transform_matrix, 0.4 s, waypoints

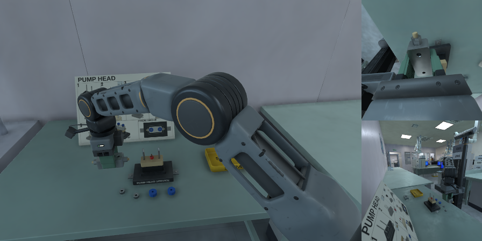R 420 453 132, 0 0 -100, 100 5 0, 36. Base. Camera -86 253 544, 87 -3 -49, -5 -100 -2
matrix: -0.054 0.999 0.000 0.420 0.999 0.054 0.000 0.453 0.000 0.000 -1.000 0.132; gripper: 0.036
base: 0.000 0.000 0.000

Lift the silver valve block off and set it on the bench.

matrix: -0.054 0.999 0.001 0.386 0.999 0.054 0.005 0.515 0.005 0.001 -1.000 0.080; gripper: 0.000
